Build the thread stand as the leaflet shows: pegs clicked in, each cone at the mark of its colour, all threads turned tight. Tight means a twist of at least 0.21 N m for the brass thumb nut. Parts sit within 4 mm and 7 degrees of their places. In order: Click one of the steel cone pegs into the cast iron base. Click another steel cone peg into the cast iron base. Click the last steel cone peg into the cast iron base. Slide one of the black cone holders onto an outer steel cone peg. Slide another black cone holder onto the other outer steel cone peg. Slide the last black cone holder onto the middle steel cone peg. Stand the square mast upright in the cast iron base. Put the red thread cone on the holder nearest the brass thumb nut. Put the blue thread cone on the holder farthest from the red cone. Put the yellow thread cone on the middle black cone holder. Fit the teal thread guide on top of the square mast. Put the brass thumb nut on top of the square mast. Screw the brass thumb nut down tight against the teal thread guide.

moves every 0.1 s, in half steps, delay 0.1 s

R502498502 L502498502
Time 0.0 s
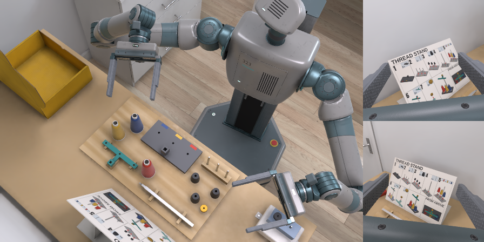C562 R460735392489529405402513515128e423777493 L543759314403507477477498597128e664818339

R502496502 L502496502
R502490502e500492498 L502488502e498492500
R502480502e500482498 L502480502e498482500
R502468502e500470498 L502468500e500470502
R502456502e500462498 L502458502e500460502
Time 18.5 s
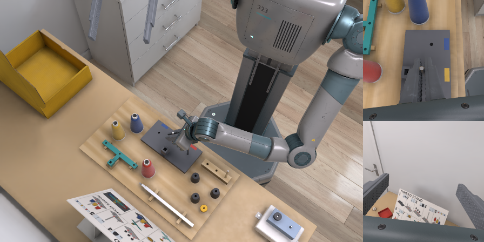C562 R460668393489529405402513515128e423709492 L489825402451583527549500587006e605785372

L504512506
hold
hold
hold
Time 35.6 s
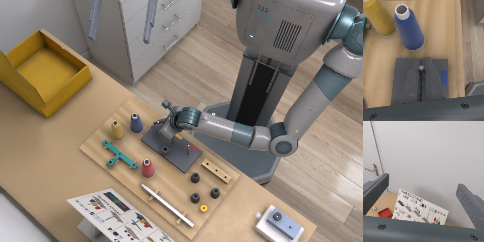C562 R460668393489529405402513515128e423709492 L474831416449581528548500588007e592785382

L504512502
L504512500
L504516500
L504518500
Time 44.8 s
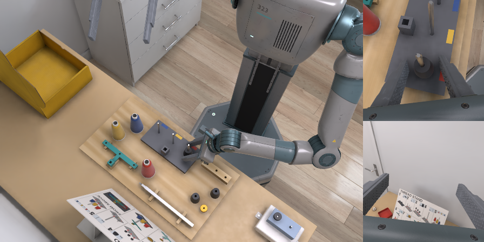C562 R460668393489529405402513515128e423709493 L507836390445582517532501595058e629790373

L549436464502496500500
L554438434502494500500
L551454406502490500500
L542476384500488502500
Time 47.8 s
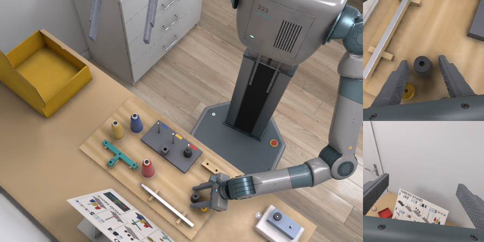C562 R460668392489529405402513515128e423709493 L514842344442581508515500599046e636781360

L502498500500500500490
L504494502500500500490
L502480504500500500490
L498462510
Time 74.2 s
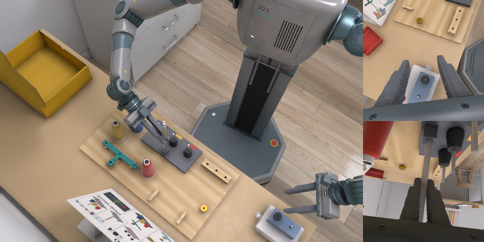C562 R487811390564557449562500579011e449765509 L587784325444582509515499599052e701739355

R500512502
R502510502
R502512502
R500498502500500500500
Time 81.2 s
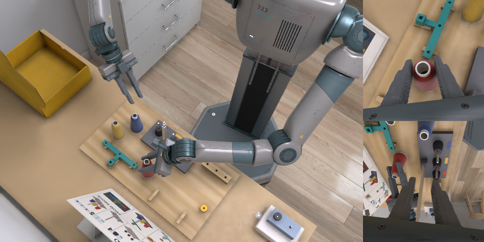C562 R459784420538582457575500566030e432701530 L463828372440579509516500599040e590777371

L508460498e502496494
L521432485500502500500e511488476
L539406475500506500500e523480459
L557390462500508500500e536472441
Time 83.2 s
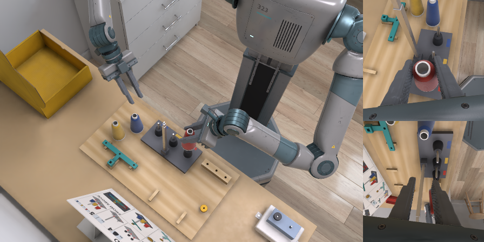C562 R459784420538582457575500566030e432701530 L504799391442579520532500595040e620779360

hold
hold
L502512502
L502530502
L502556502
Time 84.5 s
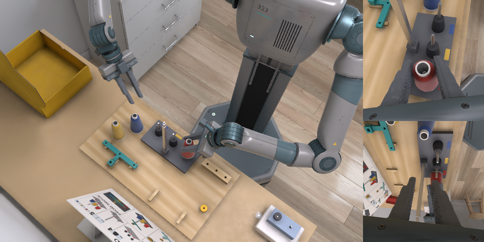C562 R459784420538582457575500566030e432701530 L504822391442579521532499595040e626786367

L504508500
hold
hold
R488498502 L502500500500500500524
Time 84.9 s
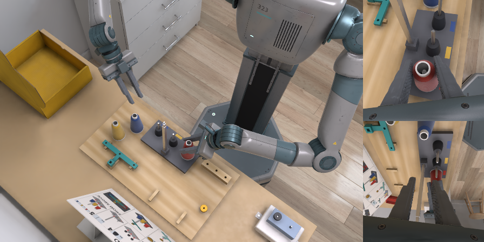C562 R459784420538582457575500566030e432701530 L504824391442579521532499595040e627786368

R468496503 L504498500
R436496504 L512488498
R408496505 L522470495
R386498508 L538444493
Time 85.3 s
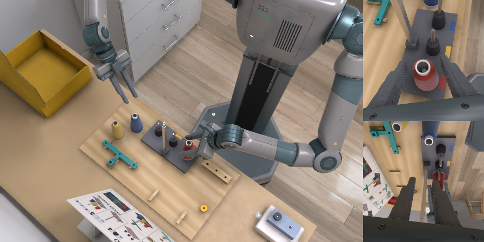C562 R452784421538582457575500566030e432700530 L505824391442579521532499595064e627786368

R376498509 L550424498498498498500
R372498511e506590492 L547414528
R372496509 L532414563498496496500
R376498511 L505428594500494494500
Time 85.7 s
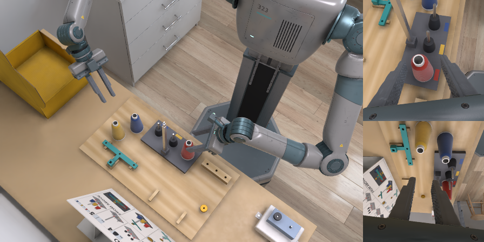C562 R431784421538582457575500567030e432708530 L512811393442579519531500595064e631784364

R384498508 L478446607500492492500e404522552
R408500505502502502500 L448464608498492492500e380522564
R434498502 L428478601498492494500
R466498501 L409486587498490494500
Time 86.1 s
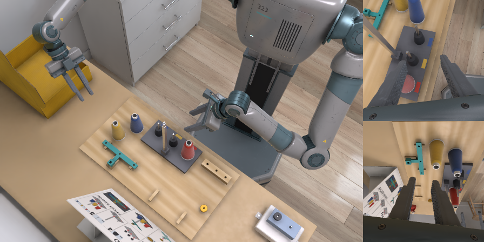C562 R412784422539581457575500566030e432722524 L507803410445582516527499596064e618787371

L401494576498490494500
L390500562498490492500
L384506548498492494500e375454525
L379516522498492494500e382430490
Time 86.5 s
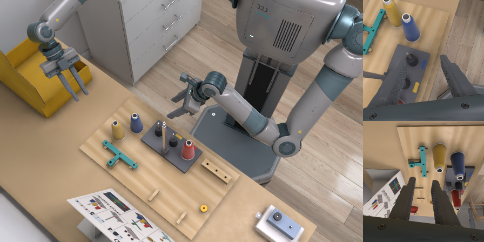C562 R408784422538582457575500566030e432724521 L489802422448584512521499598064e595786382

R502498502500500500500 L380524498498492496500e393414470
L387534478498492496500e409420477
L399540474500494496500e423430487
L425540479500496498500e444446490
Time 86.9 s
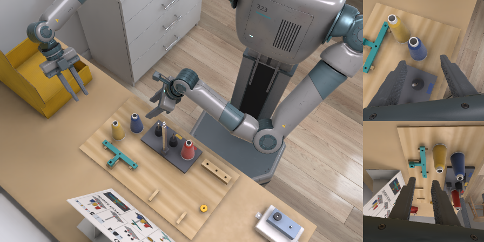C562 R408784422538582457575500566030e432724521 L468807423450586508516500599064e576774380

L452534488e464466495
L478522495e484484499
hold
hold
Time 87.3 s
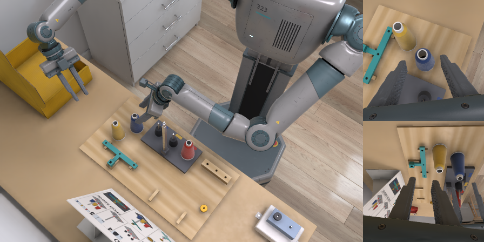C562 R408784423538582457575500566030e432724522 L459813421451587508515500599064e569767379

hold
hold
hold
Le489482486
Le485464473
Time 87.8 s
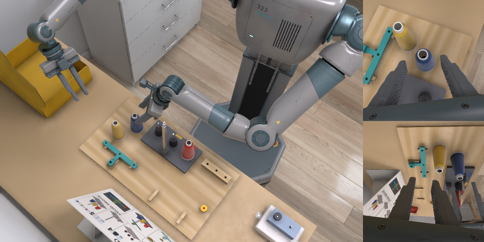C562 R408784423538582457575500566030e432724522 L459813420451587508515500599064e569767379

Le479448461
Le477444461
Le477442463
L500504502e477452477
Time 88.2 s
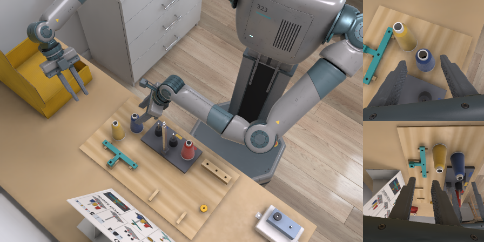C562 R408784422538582457575500566030e432724522 L459813421451587507515500599064e567760373

L494514502500500500500e480466491
L482534505e481488515
L472552507500498500500e479506533
L466560507
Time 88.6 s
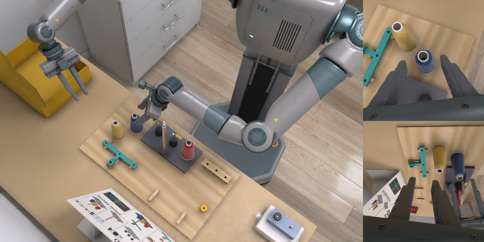C562 R408784422538582457575500566030e432724522 L456818421451587507515500599064e563754372

L468560507
L474548507500500502500
L482536505
L490520502
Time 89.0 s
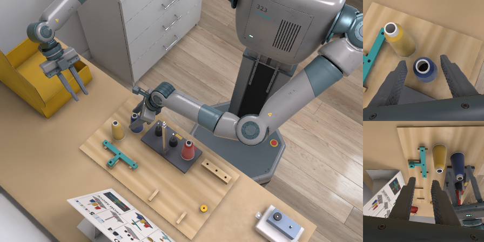C562 R408784423538582457575500566030e432724522 L451828422451587507514500599064e560757378

hold
hold
hold
L504498502500500500474
hold
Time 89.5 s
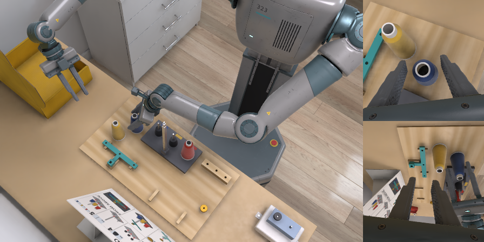C562 R408784422538582457575500566030e432724522 L450829422450586507514500599064e560757379

hold
hold
L502494500
L502480500500500500494
L506460500
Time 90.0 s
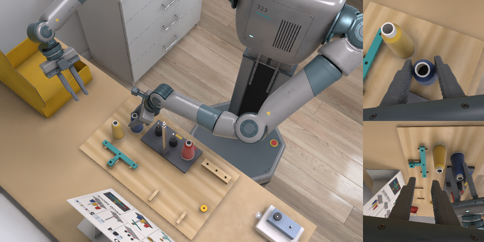C562 R408784423538582457575500566030e432724522 L450829422450587507514500599041e560757379

L516432495500496500500
L530410491500492500500
L542394486500488500500
L551386484500484500500
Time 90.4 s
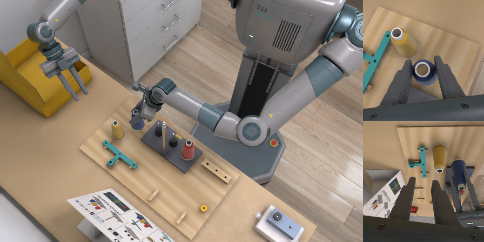C562 R408784423538582457575500566030e432724522 L453817421450586506512500599041e560754375

L563390480500484500500
L573402477500484500500
L585432473500484500500
L587466473500486500500
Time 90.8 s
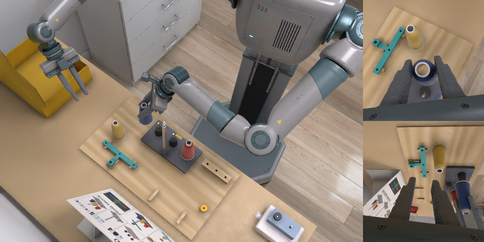C562 R408784423538582457575500566030e432724522 L465798417449586501501500600041e566749363

L569500479
L544516488500496498500
L520516495
hold
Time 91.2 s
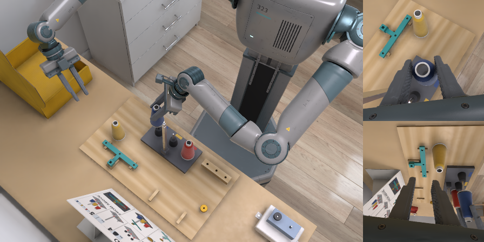C562 R408784422538582457575500566030e432724522 L474799414450586499497500600041e571751359

hold
hold
hold
L506512500
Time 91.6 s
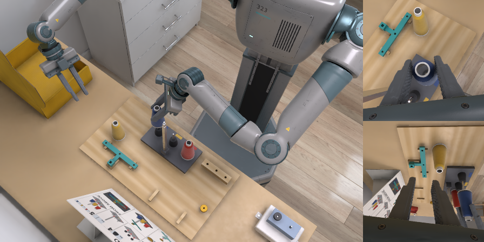C562 R408784423538582457575500566030e432724522 L474800414450587498497500600041e572752359

L506528500
L506556500
L504574500
L502584502500500502500
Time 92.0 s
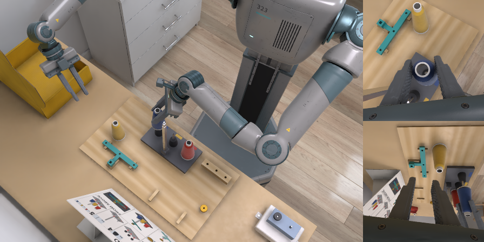C562 R408784423538582457575500566030e432724522 L475806414450587498497500600041e573754360

L502582502
L502568502e511526516
L504554500
L504538500
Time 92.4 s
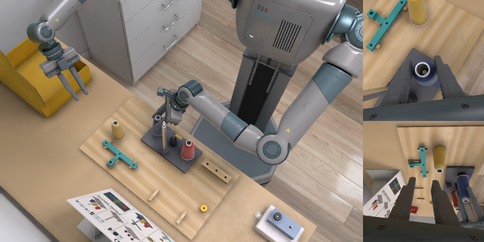C562 R408784423538582457575500566030e432724522 L474819414449586499497500600041e576761363

L504532500
L502520500
hold
hold
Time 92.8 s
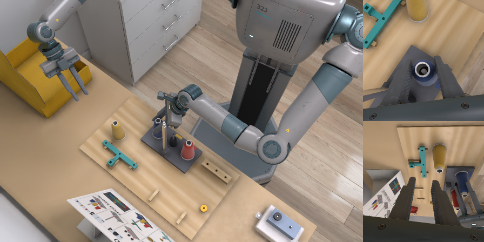C562 R408784423538582457575500566030e432724522 L474825414449586498497500600041e578763364

hold
L502498500
hold
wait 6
R504498502500500500534 L502498502500500500517
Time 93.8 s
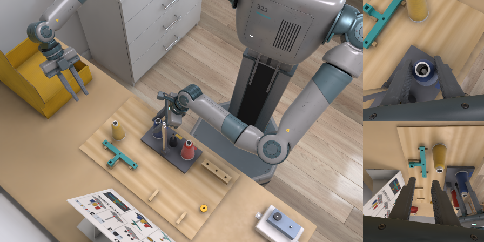C562 R408784423538582457575500566030e432724522 L474825414449586499497500600041e578763364

hold
hold
hold
hold
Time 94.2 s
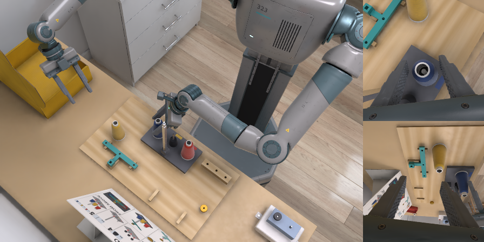C562 R408784423538582457575500566064e432724522 L474825414450586499497500600058e577763365

R504498500500496502500 L508490502
R508500502498492506500 L516478501
R514506501496484512500 L532454499
R520512503495476518500 L550432494
R524516503493470522500 L569420481
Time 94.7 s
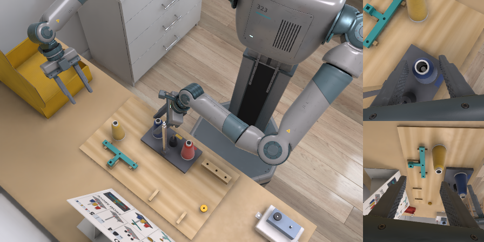C562 R409785423537583458572502569064e432724522 L476822414450586499497500600058e578762363

R526516503493466526500 L587422461500502500500
R526516503493464528500 L596438440500504502500
R524516501493462528500 L599454426e593468419
R522516501493462526500 L601466418500506502500e605466420
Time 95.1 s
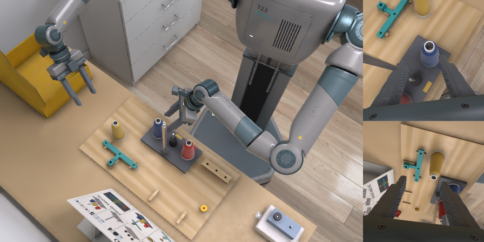C562 R413788423533586461556515581064e432723523 L489809409449586499498500600058e587758353

R522516503491462526500 L601472416e611464426
R522514503491464526500 L601474414500506502500e620460432
R520514503491464528500 L601474416
R520514501493464528500 L601474414500506502500
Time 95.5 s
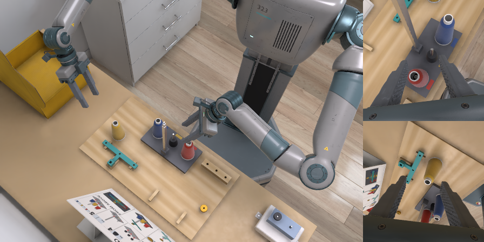C562 R416792423527589464531528591064e432721526 L508803393448585501501500600058e613751337

R520514501493462528500 L601474414
R520512501493462526500 L601476414500506502500e637442459
R518512501491462526500 L599474416500506502500
R518512503491462526500 L599474416500506502500
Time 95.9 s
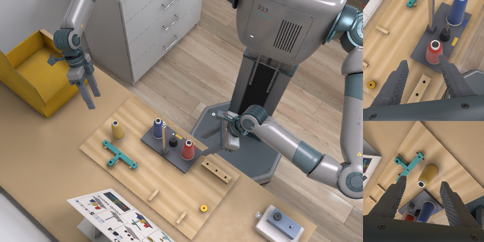C562 R419794423520591465508534594064e433720527 L523800380447585502504500600058e630745332

R518512501491462528500 L601474416500506502500
R518512501493464528500 L601474414e640432497
R518512501493464528500 L601474414500504502500e636428505
R518512499493464526500 L599474414500506502500e631426513
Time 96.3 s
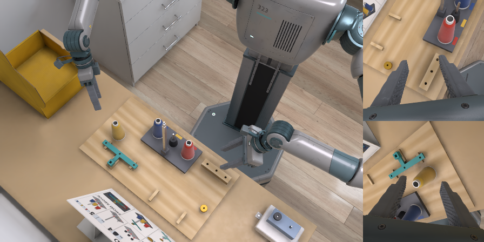C562 R422797423514592464481538590064e433717528 L540796365446584504507500600058e655734329

R518512499491462526500 L599476414500506502500e627428521
R518512499491462526500 L599476414500506502500
R518512501491462528500 L601474414500504502500
R520512501493462528500 L601474414500504502500
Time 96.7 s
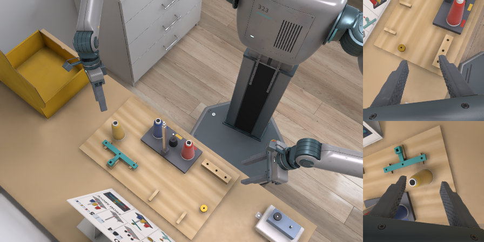C562 R425799423506592461452537580064e433713530 L559791349445583506511500599058e682719334

R520512501493462528500 L601474414500504502500
R520512499493464528500 L597476416500504502500
R520512497491464526500 L593476421500504502500
R520512497491464526500 L580480433
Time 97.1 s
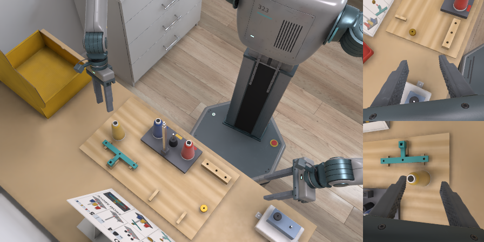C562 R427802423501591459433531567064e433711531 L575787336444583507513500599058e695713341

R520514497491462526500 L560484450500502502500
R520514497493462528500 L537490471e518486513
R520516497493462528500 L517494485
R520516497493462526500
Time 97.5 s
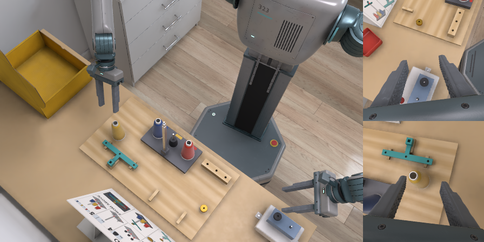C562 R431804422496588453415522549064e433710531 L586784326443582509515500599058e703709346

R522518497491462526500
R520520495491464526500
R520520493491466526500
R518524489495474520500
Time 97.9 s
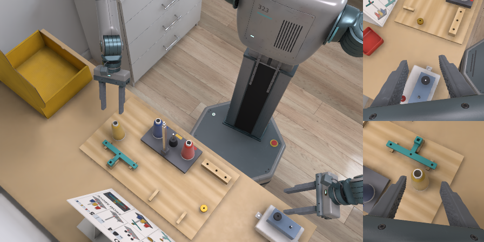C562 R434808421493585448404509527064e434712532 L587784325443582509515500599058e703709346

R514528487496482512500
R510524488
R504514494
hold
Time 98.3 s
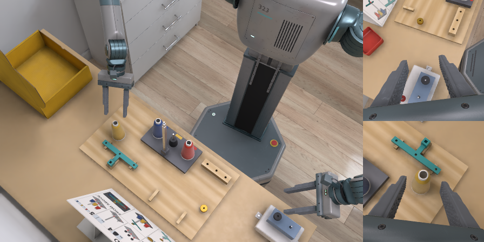C562 R436812419492583445401500515064e436720533 L587784325443582508515500599058e703709346

hold
hold
R500508496
R500520488
R497540474500502502500
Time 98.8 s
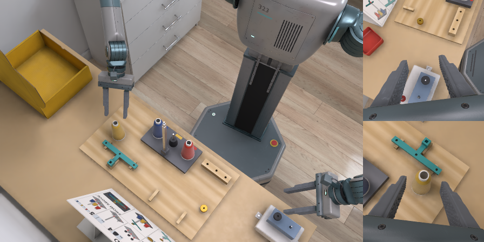C562 R436813418492583445401500515064e436722533 L587784325443582508515500599058e703709346

R497554464
R497562460
R497556462
R499546470
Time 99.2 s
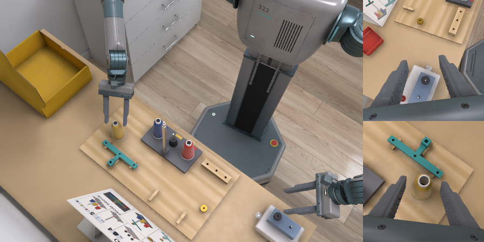C562 R435822413491583445401500515064e439736530 L587784325443582508515500599058e703709346

R499532478
R500518488
hold
hold
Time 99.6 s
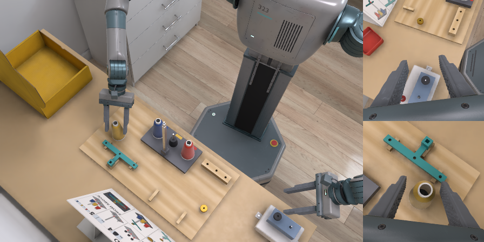C562 R435828408491583445401500515064e442745526 L587784325443582508515500599058e703709346

R502498502
hold
R502498502500500500472
hold
hold
